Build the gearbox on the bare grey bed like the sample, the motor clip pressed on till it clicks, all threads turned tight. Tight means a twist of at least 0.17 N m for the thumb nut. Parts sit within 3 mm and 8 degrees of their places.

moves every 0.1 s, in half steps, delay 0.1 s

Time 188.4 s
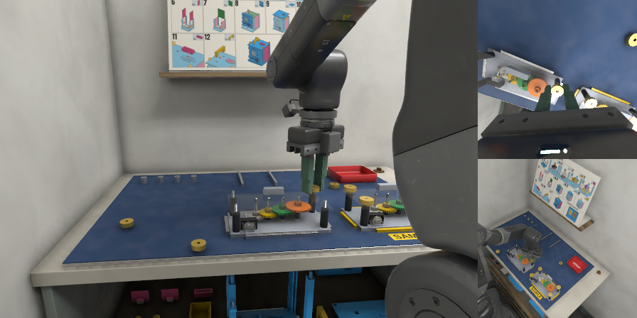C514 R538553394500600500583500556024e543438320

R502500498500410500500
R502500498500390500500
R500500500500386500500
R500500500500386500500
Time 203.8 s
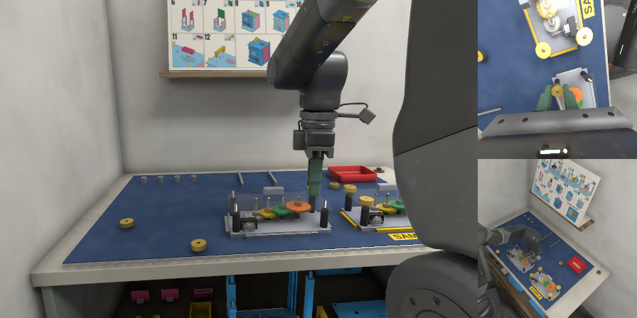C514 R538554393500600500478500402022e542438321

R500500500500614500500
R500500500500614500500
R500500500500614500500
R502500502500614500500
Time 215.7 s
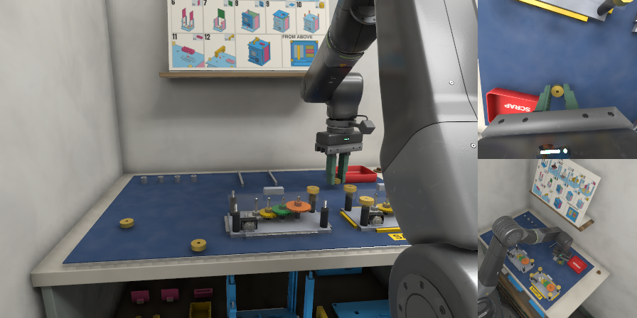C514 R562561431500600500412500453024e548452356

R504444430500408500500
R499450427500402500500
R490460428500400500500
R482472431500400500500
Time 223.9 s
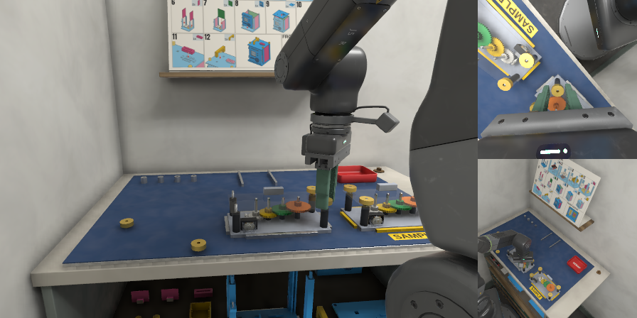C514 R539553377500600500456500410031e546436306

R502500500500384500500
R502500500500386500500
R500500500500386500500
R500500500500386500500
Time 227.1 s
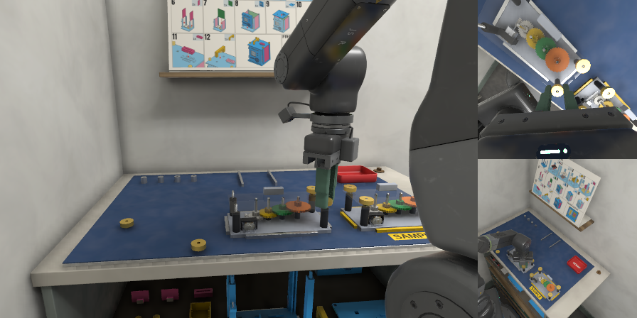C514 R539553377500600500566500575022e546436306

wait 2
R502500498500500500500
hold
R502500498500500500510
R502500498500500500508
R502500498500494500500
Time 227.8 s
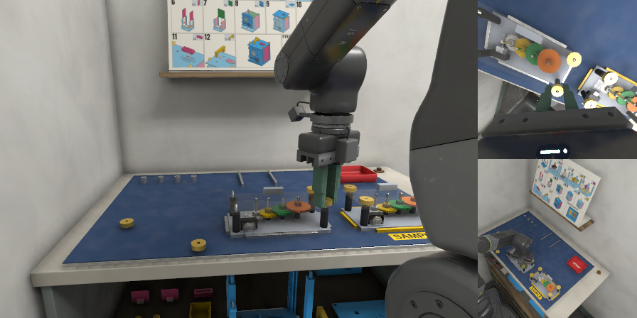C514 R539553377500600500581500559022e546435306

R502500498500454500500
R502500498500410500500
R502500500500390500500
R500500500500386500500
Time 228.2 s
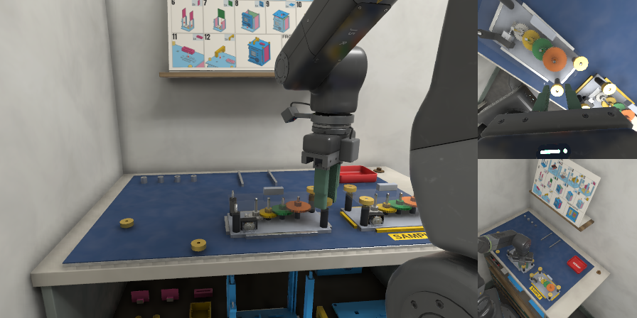C514 R539553377500600500557500582030e546435306

R500500500500386500500
R500500500500386500500
R500500500500386500500
R500500498500386500500
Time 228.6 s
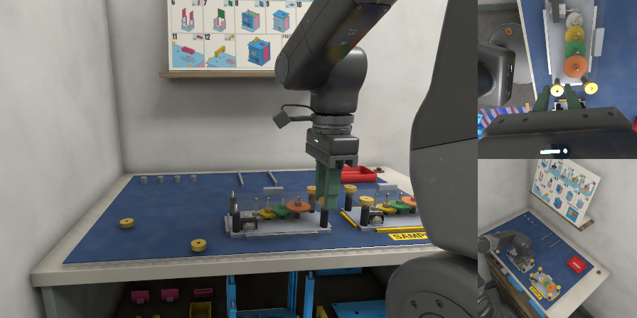C514 R539553377500600500476500597030e546436306

R500498498500388500500
R502498500500388500500
R502500500500386500500
R500500500500386500500
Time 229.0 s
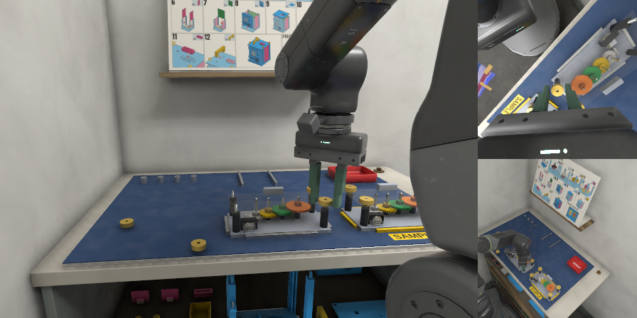C514 R539553377500600500412500547030e546436306

R500500500500386500500
R500500500500386500500
R500500498500386500500
R500500498500386500500
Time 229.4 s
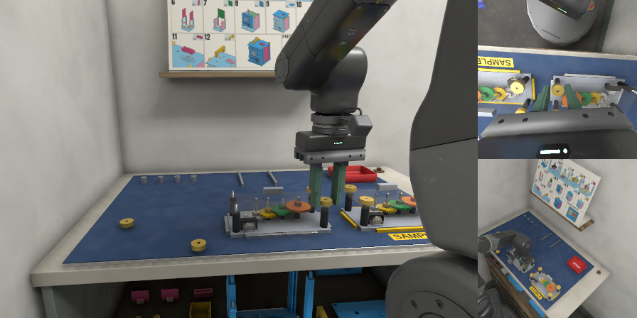C514 R539553377500600500406500465030e546436306

R500500500500386500500
R500498500500386500500
R502498500500386500500
R502500500500386500500
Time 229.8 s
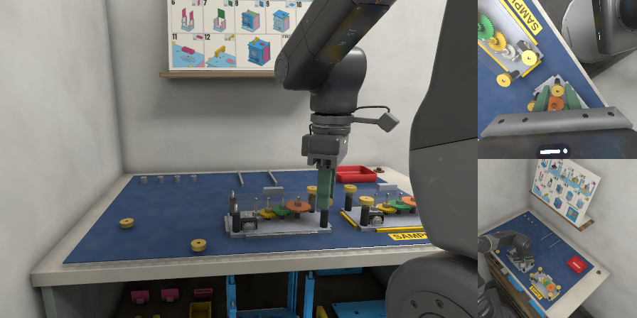C514 R539553377500600500464500407030e546436306

R500500500500386500500
R500500498500386500500
R500500498500388502500
R500500500500388502500
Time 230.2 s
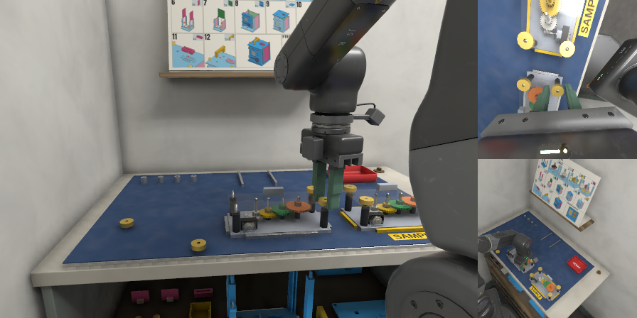C514 R539553377500600500546499411030e546436307

R500500500502386500500
R500498500502392500485
R502498500500432500500
R502500500500480500500
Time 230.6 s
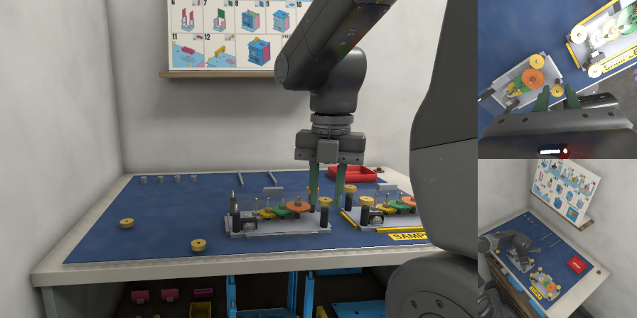C514 R539553377500600500596500474030e546436306

R500500498500540500500
R500500498500588500500
R500500498500612500500
R500500500500614500500
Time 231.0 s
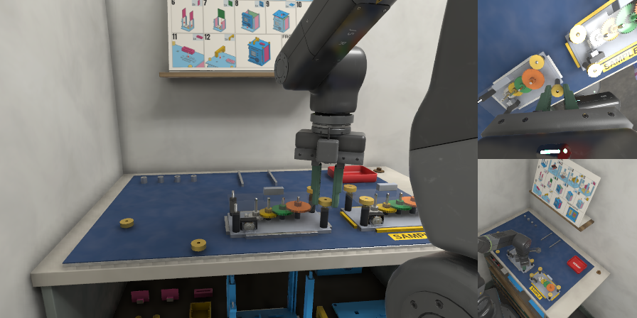C514 R539553377500600500589500454022e546436306

R500500500500614500491
R500500500500614500500
R500500500500614500500
R500500500500614500500
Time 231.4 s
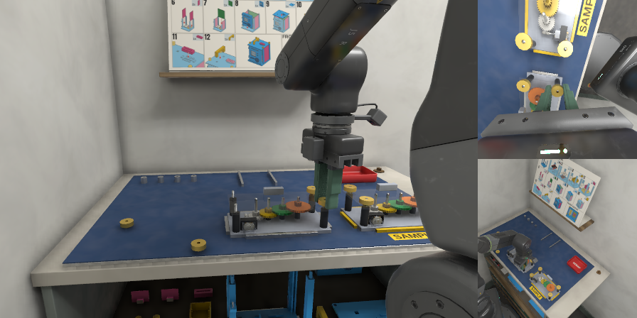C514 R540553377500600500524500403022e546436306

R500500500500614500500
R500500500500614500500
R500500502500614500500
R500500502500614500500
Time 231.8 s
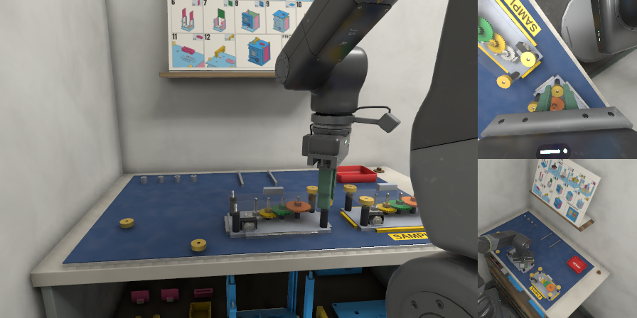C514 R539553377500600500443500418022e546435306

R500500502500614500500
R502500502500614500500
R502500502500614500500
R502500502500614500500
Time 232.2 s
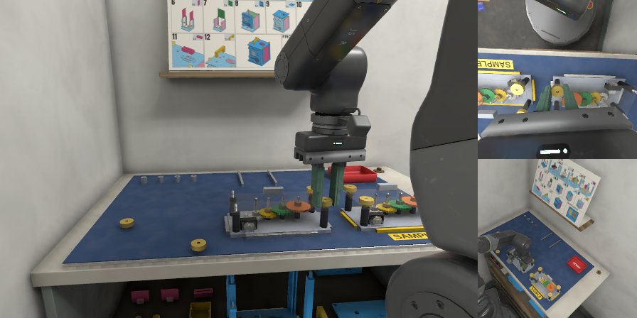C514 R539553377500600500401500488022e546436306

R502500502500614500500
R502500502500614500500
R502500502500614500500
R504500503500614500500
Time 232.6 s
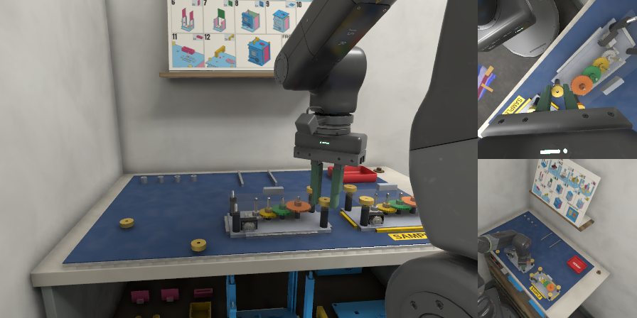C514 R539553377500600500425500566022e546436306

R504500501500614500500
R504500501500614500500
R504500501500612500500
R504500501500612498500
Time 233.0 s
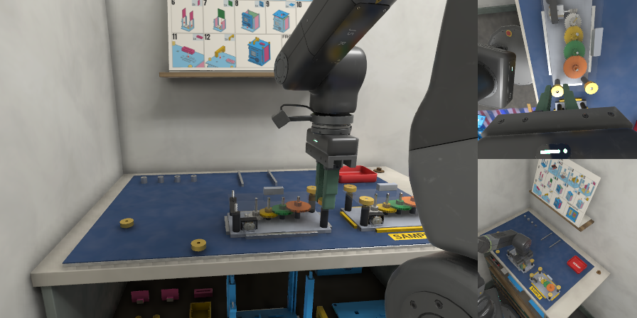C514 R539553377500600500500500600022e546436306

R504500501500614498500
R504500499500608500500
R504500499500568500500
hold
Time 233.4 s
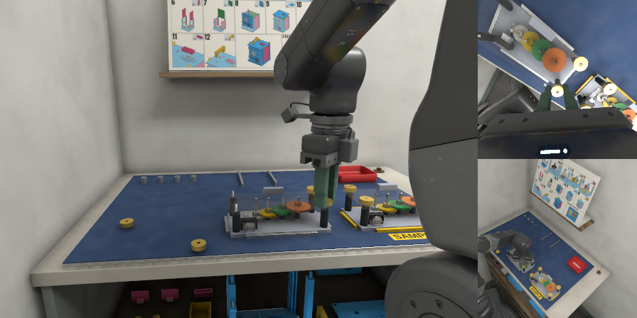C514 R539553377500600500573500568022e546436306

hold
hold
R502500498500502500510
R502500498500496500508
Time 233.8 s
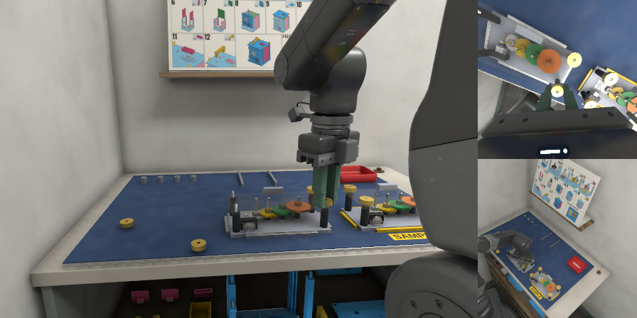C514 R539553377500600500580500559022e546436306

R502500498500454500500
R502500498500410500500
R502500498500390500500
R502500500500386500500
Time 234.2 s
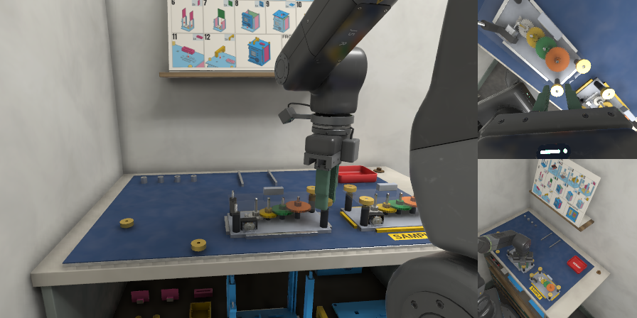C514 R539553377500600500549500587030e546436306

R500498500500386500500
R500498500500386500500
R500500500500386500500
R500500500500386500500
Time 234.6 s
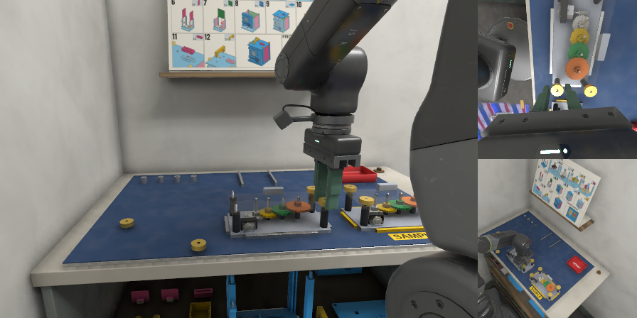C514 R539553377500600500467500594030e546436306

R500500498500386500500
R500500498500386500500
R500500500500386500500
R500500500500386500500
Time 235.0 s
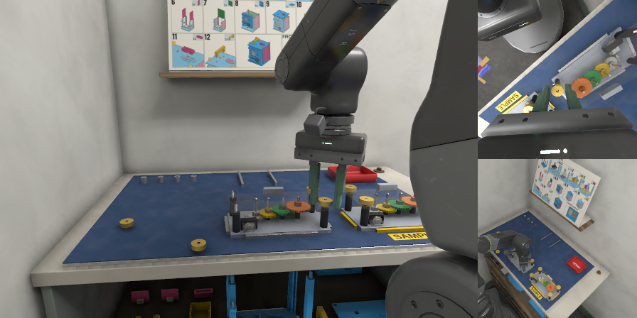C514 R539553377500600500407500537030e546436306

R502500500500386500500
R502500500500386500500
R500498500500388500500
R500498498500388500500
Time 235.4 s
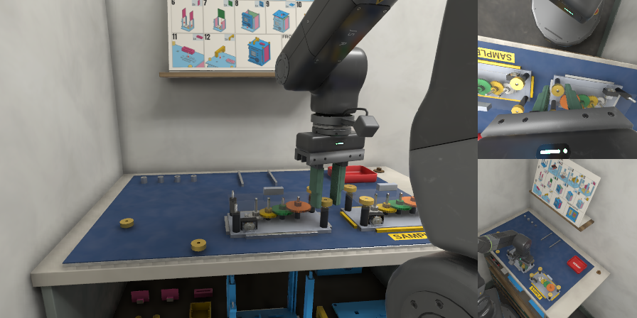C514 R539554377500600500411500455030e546436307

R500500498500386500500
R500500500500386500500
R500500500500386500500
R502500500500386500500
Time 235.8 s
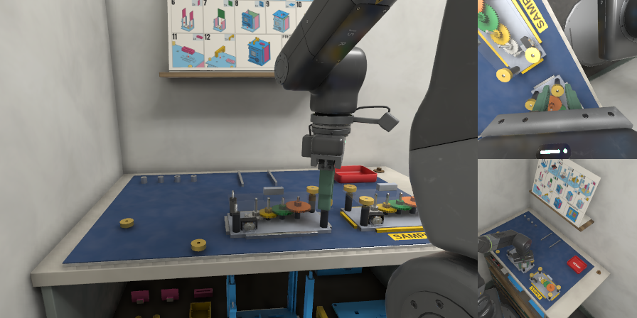C514 R539553377500600500474500403030e546436307

R502500500500386500500
R500498500500386500500
R500498498500386502500
R500500498500386502500
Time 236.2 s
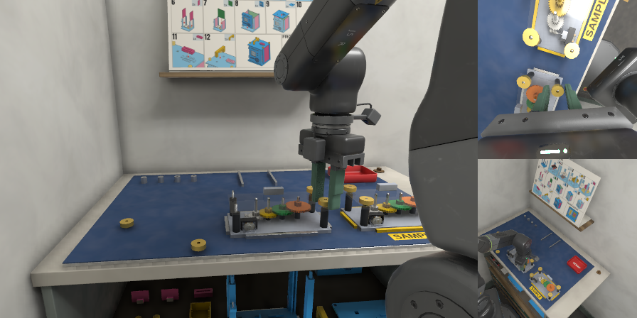C514 R539553377500600499555499417030e546436307

R500500500502386500500
R500500500502394500485
R500500500500432500500
R502500500500480500500
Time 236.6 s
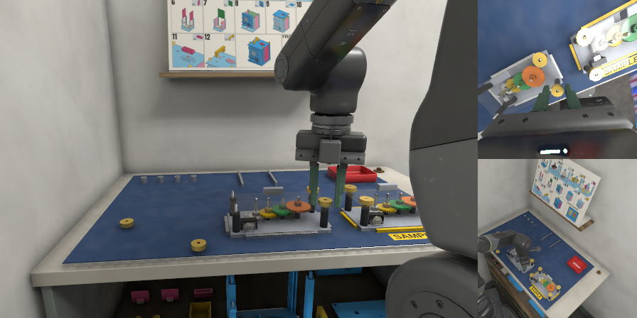C514 R539553377500600500598500480030e546436306

R500500500500542500500
R500500498500590500500
R500500498500610500500
R500500498500612500491
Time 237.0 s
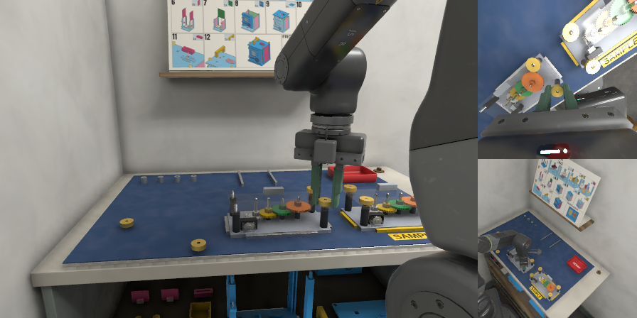C514 R539554377500600500583500444022e546436307

R500500500500614500500
R500500500500614500500
R500500500500614500500
R500500500500614500500
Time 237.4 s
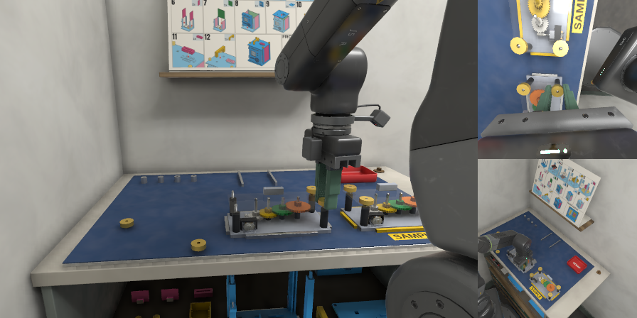C514 R540554377500600500514500401022e546436307

R500500500500614500500
R500500500500614500500
R500500500500614500500
R500500502500614500500
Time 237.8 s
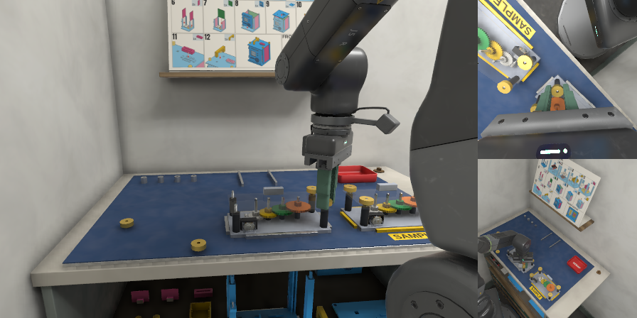C514 R539554377500600500435500424022e546436306

R500500502500614500500
R502500502500614500500
R502500502500614500500
R502500502500614500500
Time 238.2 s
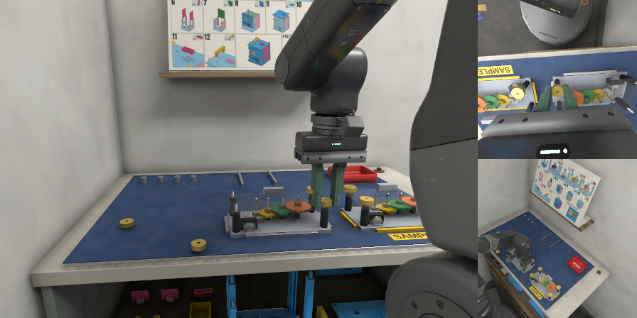C514 R539554377500600500400500498022e546436306

R502500502500614500500
R502500502500614500500
R502500502500614500500
R502500502500614500500
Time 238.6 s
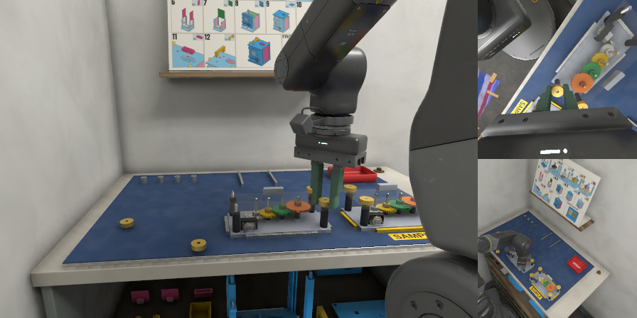C514 R539554377500600500433500574022e546436306

R504500501500614500500
R504500501500614500500
R504500501500614500500
R504500501500612500500
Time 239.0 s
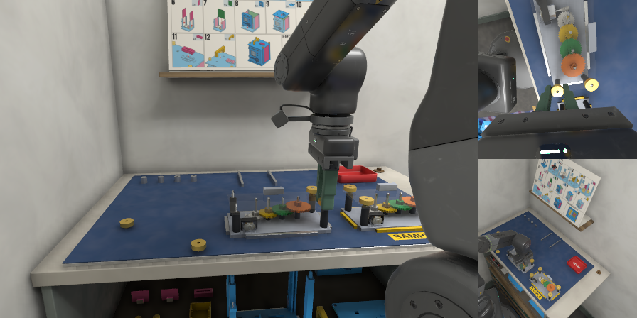C514 R539554377500600500511500599022e546436306

R504500501498612500500
R504500499498606500500
R502500498500568498500
R502500498500526498500
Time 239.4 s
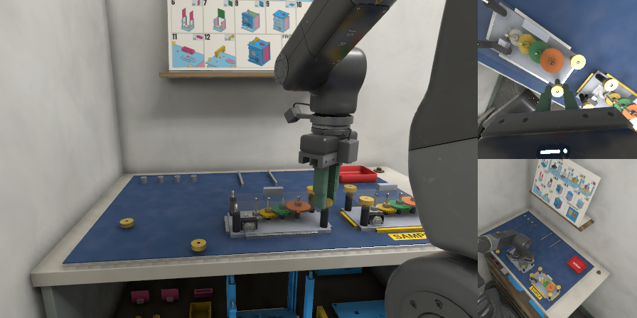C514 R539554377500600500577500563022e546436307

hold
hold
R502498498500500500510
R502498498500494500508
R502498498500454500500
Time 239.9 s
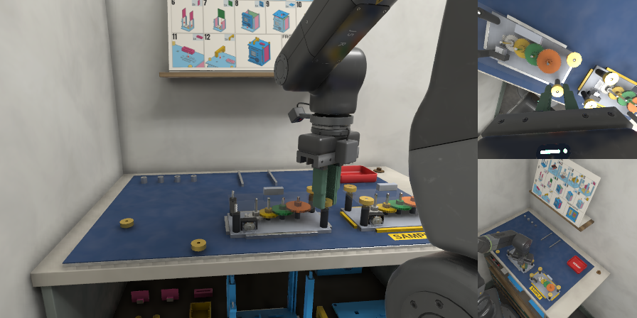C514 R539554377500600500580500559022e546436306

R502498498500410500500
R502500498500388500500
R502500500500384500500
R502500500500384500500
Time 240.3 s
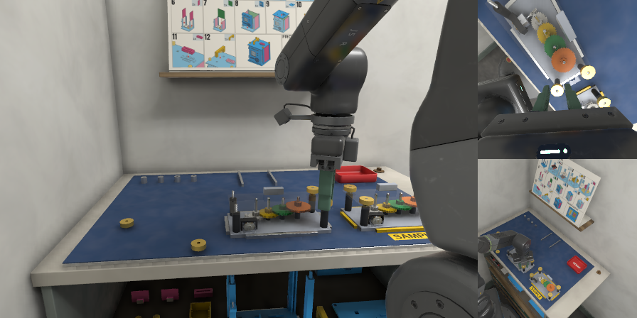C514 R539554377500600500528500596030e546436306

R500500500500384500500
R500500500500386500500
R500500500500386500500
R500500500500384500500
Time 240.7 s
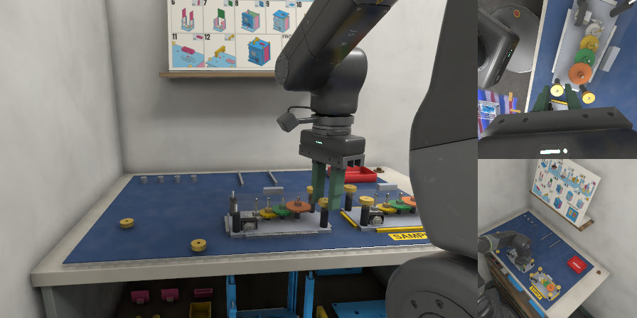C514 R539554377500600500446500584030e546436307

R500500498500384500500
R500498498500384500500
R500498500500384500500
R500500500500386500500
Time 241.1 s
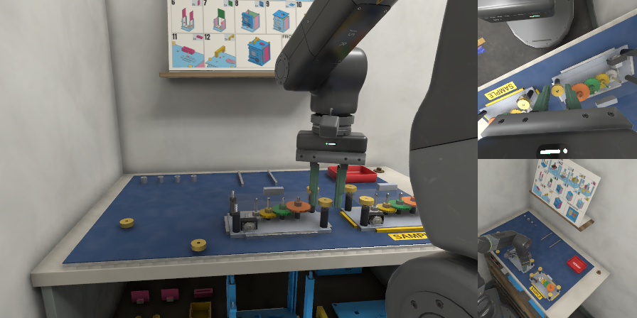C514 R539554377500600500401500514030e546436306

R500500500500386500500
R502500500500384500500
R502500500500384500500
R500500498500386500500
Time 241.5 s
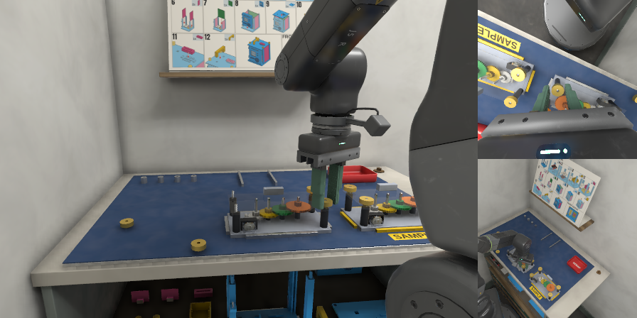C514 R539554377500600500425500434030e546436307

R500498498500386500500
R500498500500384500500
R500500500500384500500
R500500500500384500500
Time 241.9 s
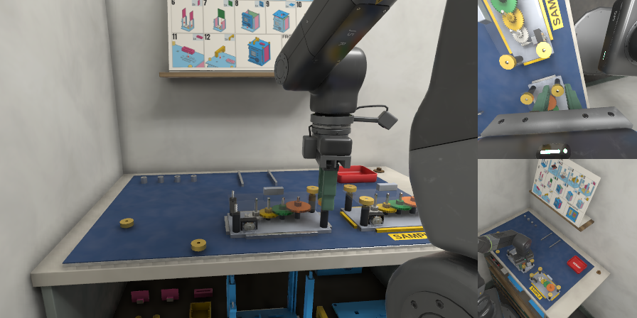C514 R539554377500600500500500400030e546436307

R500500500500392502485
R500500500500432502500
R502500498500480500500
R502500500502542500500
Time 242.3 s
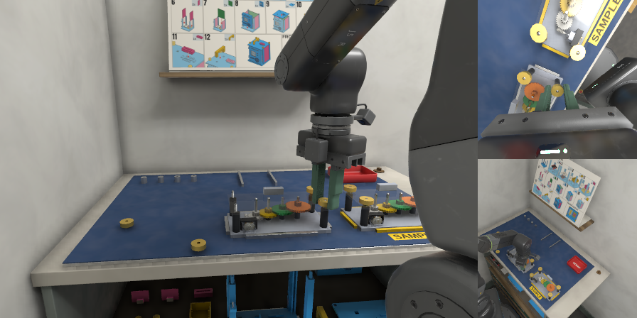C514 R539554377500600499558500419023e546436307

R500498500500590500500
R500498500500612500500
R500500500500616500490
R500500500500616500500
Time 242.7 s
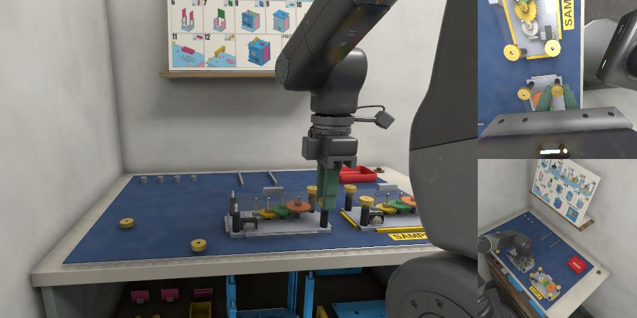C514 R539554377500600500498500400022e546436307

R500498500498616500500
R500498500498618500500
R502500500500618500500
R502500500500616500500
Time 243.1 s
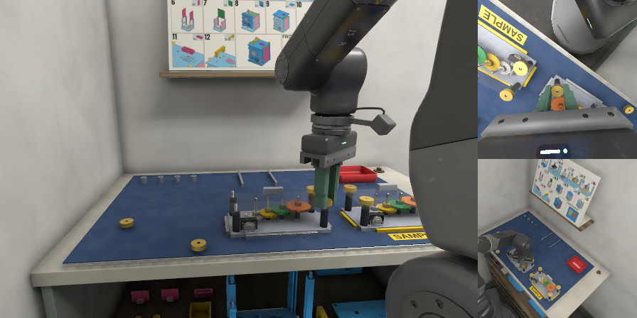C514 R539554377500600500422500437022e546436307

R502500500500616500500
R502500500500616500500
R502500500500616500500
R502500500500616500500
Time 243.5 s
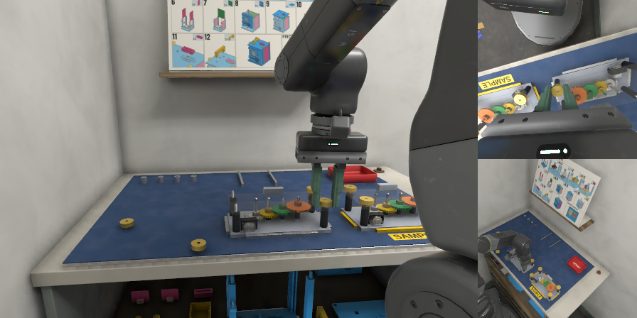C514 R539554377500600500402500518022e546436306

R502500500500616500500
R502500500500616500500
R502500500500618500500
R502500500500618500500
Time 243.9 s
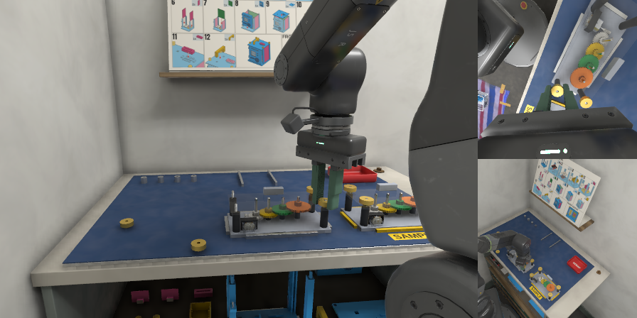C514 R539554377500600500450500586022e546436306

R502500500500608500500
R502500500500570500500
hold
hold
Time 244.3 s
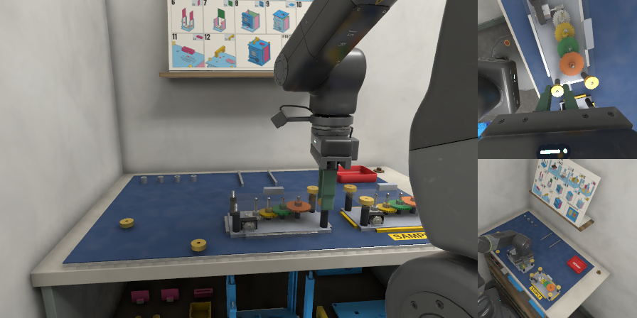C514 R539554377500600500509500600022e546436307

hold
R502498500500502500510
R502498500500502500508
hold
hold
